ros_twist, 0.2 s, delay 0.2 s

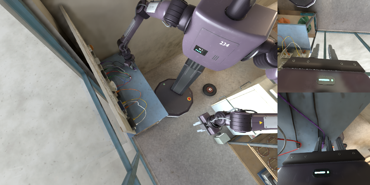R 168 -485 17, -3 20 -98, -99 -13 0, 12. L 406 197 284, 26 -14 -96, 48 88 0, 30. Base. Camera 632 -44 1125, -24 -21 -95, -56 83 -4

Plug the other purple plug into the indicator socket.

right_twist: {linear: {x: 0.000, y: 0.000, z: 0.000}, angular: {x: 0.00, y: 0.00, z: 0.00}}
right_gripper: {position: 0.000}
left_twist: {linear: {x: 0.000, y: 0.000, z: 0.000}, angular: {x: 0.00, y: 0.00, z: 0.00}}
left_gripper: {position: 0.030}
cmd_vel: {linear: {x: 0.000, y: 0.000}, angular: {z: 0.00}}
